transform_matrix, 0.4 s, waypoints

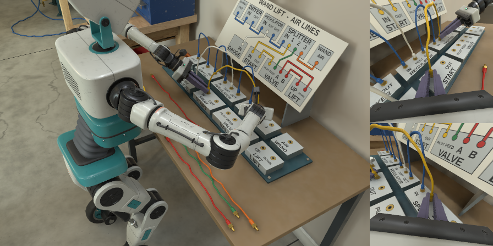R 609 -246 868, 65 53 -55, 64 -77 0, 12. L 513 -6 863, 52 -62 -59, -77 -64 0, 12. Base. Camera -276 -1005 1783, 42 62 -67, 83 -55 0
right matrix: 0.419 0.638 0.646 0.609 0.349 -0.770 0.534 -0.246 0.838 0.002 -0.545 0.868; gripper: 0.012
left matrix: 0.374 -0.768 0.520 0.513 -0.453 -0.641 -0.620 -0.006 0.809 -0.004 -0.588 0.863; gripper: 0.012
base: 0.000 0.000 0.000

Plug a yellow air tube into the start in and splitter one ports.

right matrix: 0.421 0.636 0.647 0.609 0.351 -0.772 0.530 -0.246 0.836 0.005 -0.548 0.868; gripper: 0.027
left matrix: 0.374 -0.768 0.520 0.514 -0.453 -0.641 -0.620 -0.006 0.809 -0.004 -0.588 0.863; gripper: 0.027
